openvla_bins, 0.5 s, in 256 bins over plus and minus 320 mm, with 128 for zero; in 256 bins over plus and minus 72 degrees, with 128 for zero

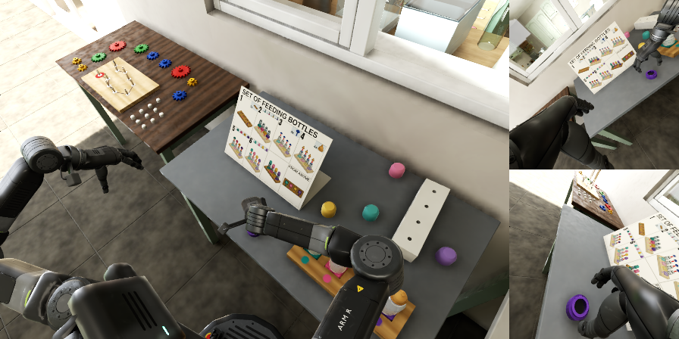R -8 171 991, 10 59 80, -27 -76 59, 71, tips 15 4 124, 24 90 125, 6 90 125, -10 40 66, -22 39 59. L -392 24 873, 10 58 81, -72 60 -34, 96, tips 15 12 123, 21 -106 124, 4 -106 125, -13 -107 122, -28 -104 102. Base. Camera 974, -10 -58 -81

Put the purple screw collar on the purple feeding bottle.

128 131 132 128 127 127 188 128 128 128 128 128 128 128 128 128 128 128 128 128 128 128 128 128 128 128 128 128 255 128 128 128 128 128 128 128 128 128 128 128 128 128 128 128 128 128 128
